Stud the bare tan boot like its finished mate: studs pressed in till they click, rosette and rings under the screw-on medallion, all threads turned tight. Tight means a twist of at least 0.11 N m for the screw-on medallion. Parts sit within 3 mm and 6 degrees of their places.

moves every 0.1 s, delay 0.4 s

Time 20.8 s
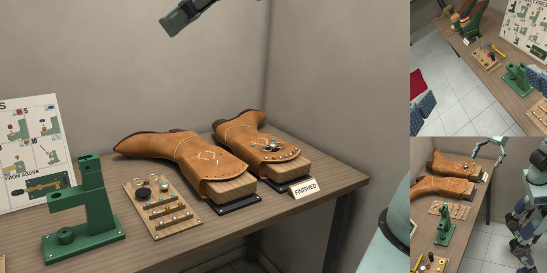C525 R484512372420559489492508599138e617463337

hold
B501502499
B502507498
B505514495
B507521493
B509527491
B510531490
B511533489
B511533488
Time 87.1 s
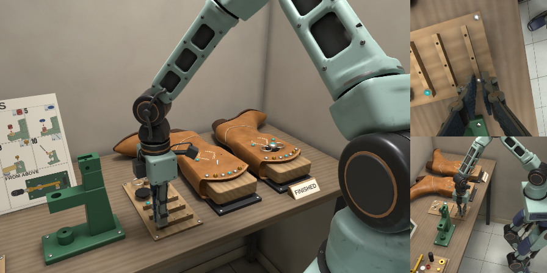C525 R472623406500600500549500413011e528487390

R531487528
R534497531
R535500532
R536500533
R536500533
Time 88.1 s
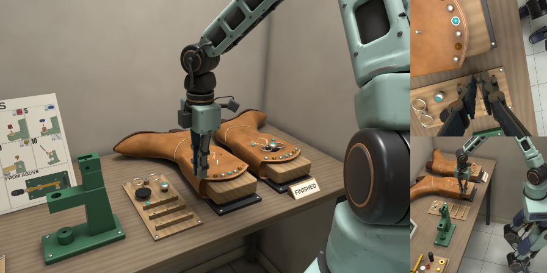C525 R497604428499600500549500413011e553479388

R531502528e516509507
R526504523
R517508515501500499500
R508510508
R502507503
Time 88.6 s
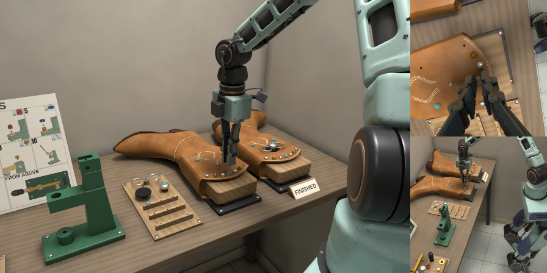C525 R516604445499600500549500413011e564483392

hold
hold
hold
R502503501
R503506501
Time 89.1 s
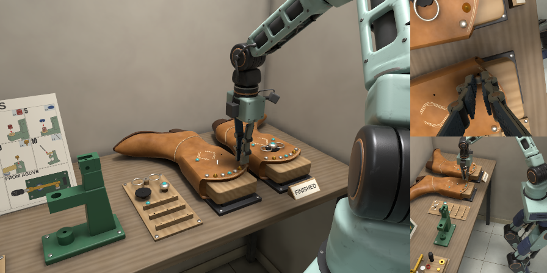C525 R524608453500600500549500413011e568487395

R502506501
R500503500
R500501500
R501501500
hold
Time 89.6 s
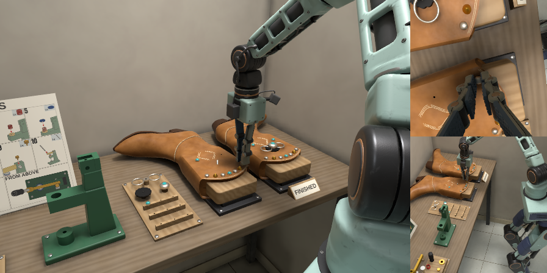C525 R525609453500600501549500413011e568488395

R500501500
R499503500
R500505500
hold
hold
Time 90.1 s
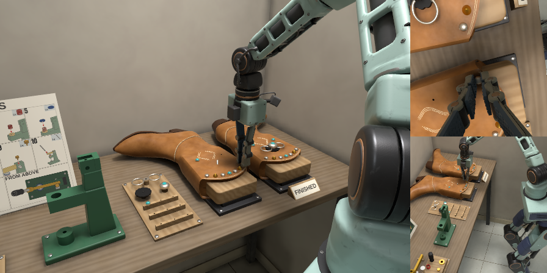C525 R526610453500600501549500413011e568488395

hold
R500501500500500500510
R500501500500500500508
hold
hold
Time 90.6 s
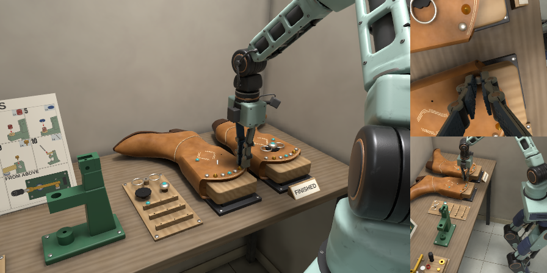C525 R525611453500600501549500413011e568489396

R500498500
R499493500
R499492500500500500481
hold
hold
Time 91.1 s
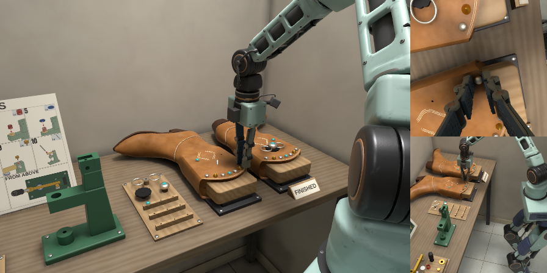C525 R526611453500600501549500413019e568489396

hold
R500503500
R500510500
R500514500
R500517500
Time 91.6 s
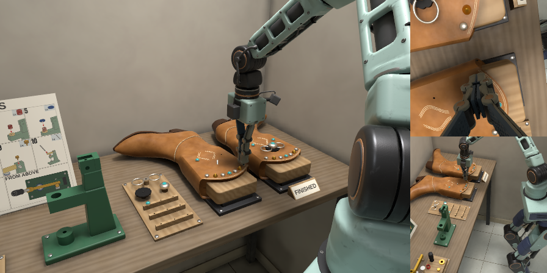C525 R525609453500600500549500413000e568488395

R500519500
hold
hold
R500503500
R497489498499500500518
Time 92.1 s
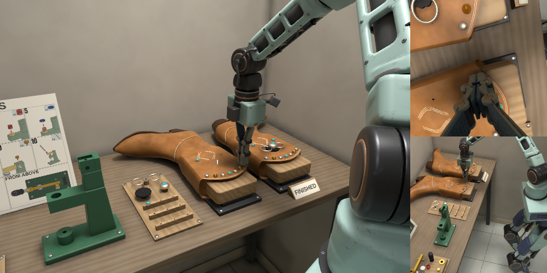C525 R525610453500600501549501413000e568488396

R483482492
R466482484
R455492481
R453498480
R454500479
